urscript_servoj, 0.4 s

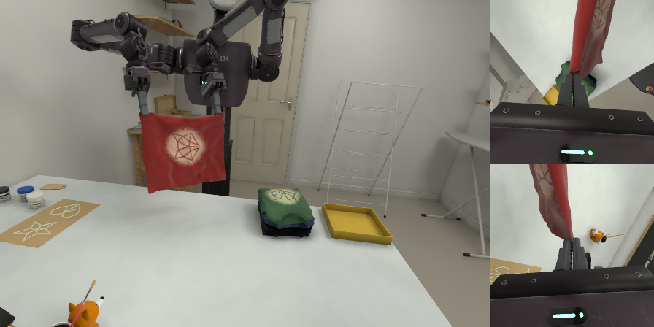R joints 116 65 -102 126 -68 0 33, 487 -181 411, 43 25 -87, 75 43 50, 2. L joints 145 0 -108 127 -71 20 150, 364 33 411, 43 25 -87, -75 -43 -50, 2. Torso joints 827. Base. Camera 1273 117 548, -94 3 -34, 1 100 7
servoj([2.0181, 1.1283, -1.7730, 2.1933, -1.1784, -0.0050, 0.5791]) # right
rq_move(250) # right
servoj([2.5306, -0.0048, -1.8887, 2.2242, -1.2399, 0.3513, 2.6129]) # left
rq_move(250) # left
set_torso([0.827])
set_base([0.000, 0.000, 0.0000])

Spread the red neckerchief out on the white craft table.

servoj([2.0184, 1.1305, -1.7727, 2.1937, -1.1791, -0.0042, 0.5778]) # right
rq_move(243) # right
rq_move(245) # left
set_base([0.000, 0.000, -0.0003])
